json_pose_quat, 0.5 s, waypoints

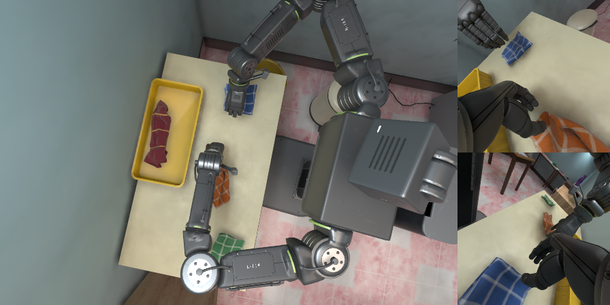R 386 -163 92, 1 -10 -99, -9 99 -10, 27, tips 13 19 105, 17 59 105, 3 59 105, -10 59 102, -23 62 92. L 409 39 40, -4 34 -94, -11 93 34, 29, tips 13 -19 104, 18 -60 105, 3 -60 106, -10 -60 102, -24 -62 92. Base. Camera 356 79 995, 2 -7 -100, -96 -27 0
{"right": {"position": [0.386, -0.163, 0.092], "rotation": [0.002, -0.046, 0.998, -0.052], "gripper": 0.027, "thumb": [0.013, 0.019, 0.105], "index": [0.017, 0.059, 0.105], "middle": [0.003, 0.059, 0.105], "ring": [-0.010, 0.059, 0.102], "little": [-0.023, 0.062, 0.092]}, "left": {"position": [0.409, 0.039, 0.040], "rotation": [0.010, 0.056, -0.983, -0.172], "gripper": 0.029, "thumb": [0.013, -0.019, 0.104], "index": [0.018, -0.060, 0.105], "middle": [0.003, -0.060, 0.106], "ring": [-0.010, -0.060, 0.102], "little": [-0.024, -0.062, 0.092]}, "base": [0.000, 0.000, 0.000]}

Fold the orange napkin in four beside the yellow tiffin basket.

{"left": {"position": [0.409, 0.030, 0.078], "rotation": [0.008, 0.056, -0.989, -0.139], "index": [0.018, -0.059, 0.105], "little": [-0.023, -0.062, 0.092]}}
